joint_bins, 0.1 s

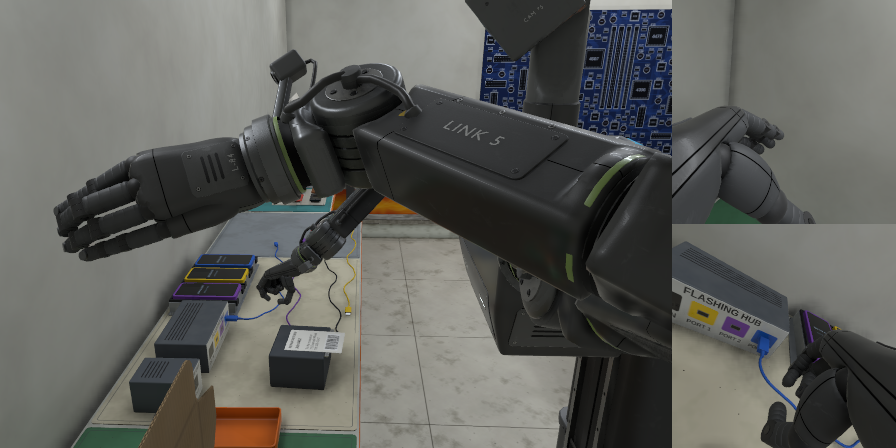R joints 84 79 -126 102 12 -28 104, 480 -433 79, 16 10 -98, 94 -33 12, 9, tips 14 24 90, 15 55 92, 5 36 62, -8 34 56, -18 33 50. L joints 9 108 22 138 61 -63 130, 464 274 541, 70 -44 -57, -63 -75 -19, 81, tips 13 10 103, 18 -89 104, 3 -89 105, -11 -90 102, -24 -88 86. Torso joints 816. Base. Camera 280 681 681, 5 -94 -34, -100 -5 -1

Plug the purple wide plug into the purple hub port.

126 127 125 121 138 142 109 27 128 128 128 128 128 128 128 128 128 128 128 128 128 128 128 128 128 128 128 128 128 128 255 128 128 128 128 128 128 128 128 128 128 128 128 128 128 128 128 128 128 128
